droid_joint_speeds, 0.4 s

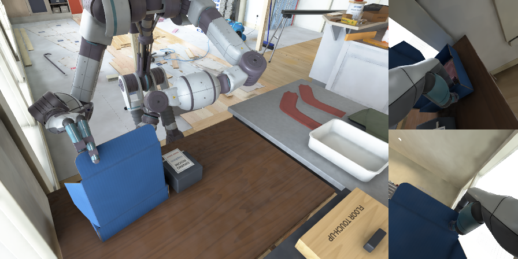R joints 13 22 32 123 62 -39 -26, 632 -475 311, 82 9 -57, 56 5 82, 0, tips 21 45 154, 24 75 156, 9 54 90. L joints 83 8 -98 106 34 -58 26, 482 -298 59, 24 5 -97, -20 98 0, 0, tips 21 -42 153, 25 -66 155, 9 -56 79. Torso joints 509. Base. Camera 1116 -518 736, -63 47 -61, 58 82 3

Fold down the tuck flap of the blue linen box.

[-0.13, -0.03, -0.04, -0.08, 0.58, 0.42, -0.60, 1.00, 0.000, 0.000, 0.000, 0.000, 0.000, 0.000, 0.000, 0.000, 0.004, 0.00, 0.00, 0.00, -0.01, 0.00, 0.00, 0.00, 1.00, 0.000, 0.000, 0.000, 0.000, 0.000, 0.000, 0.000, 0.000, 0.000, 0.000, 0.000, 0.000, 0.000]
